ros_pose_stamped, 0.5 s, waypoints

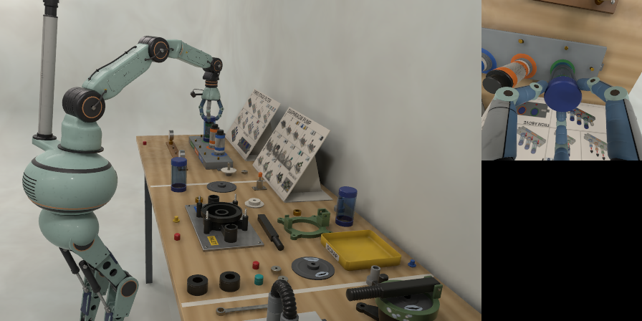R 634 35 151, -1 0 -100, 78 63 -1, 51, tips 0 -32 146, 32 16 146, -28 15 146. Base. Camera -825 -1632 641, 68 67 -30, 71 -70 5
pose: {position: {x: 0.6344, y: 0.0347, z: 0.1515}, orientation: {x: -0.429, y: -0.903, z: 0.003, w: 0.004}}
gripper: {position: 0.0510}
thumb: {thumb_x: 0.0000, thumb_y: -0.0324, thumb_z: 0.1462}
index: {index_x: 0.0318, index_y: 0.0164, index_z: 0.1461}
middle: {middle_x: -0.0283, middle_y: 0.0155, middle_z: 0.1456}
base: {forward: 0.0000, left: 0.0000, turn_left: 0.000}

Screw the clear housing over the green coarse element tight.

pose: {position: {x: 0.6367, y: 0.0362, z: 0.1523}, orientation: {x: -0.855, y: -0.518, z: 0.001, w: 0.000}}
gripper: {position: 0.0364}
thumb: {thumb_x: 0.0000, thumb_y: -0.0103, thumb_z: 0.1376}
index: {index_x: 0.0049, index_y: 0.0022, index_z: 0.1340}
middle: {middle_x: -0.0041, middle_y: 0.0021, middle_z: 0.1340}
base: {forward: 0.0001, left: 0.0001, turn_left: 0.000}
